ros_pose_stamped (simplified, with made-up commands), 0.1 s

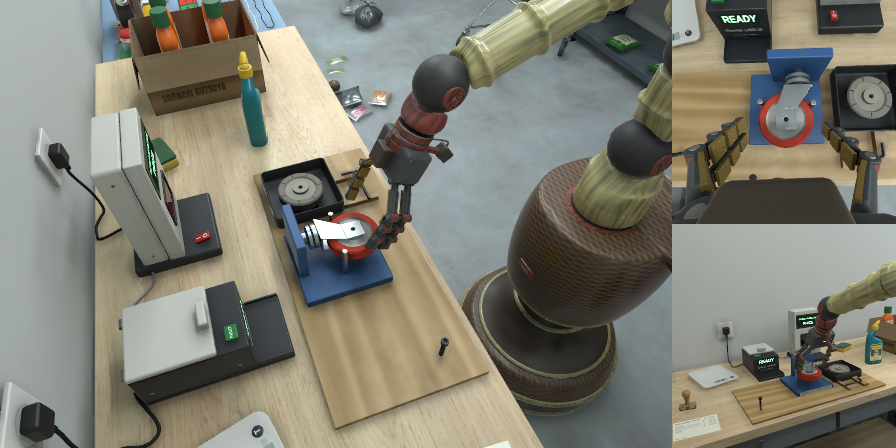R 680 4 116, 43 1 -91, 1 -100 0, 114. Camera 890 508 754, -19 -61 -77, -94 33 -3
pose: {position: {x: 0.6800, y: 0.0037, z: 0.1164}, orientation: {x: -0.976, y: -0.004, z: -0.218, w: 0.002}}
gripper: {position: 0.1145}

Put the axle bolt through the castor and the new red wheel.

pose: {position: {x: 0.6689, y: 0.0311, z: 0.1406}, orientation: {x: -0.977, y: -0.087, z: -0.196, w: -0.011}}
gripper: {position: 0.0745}
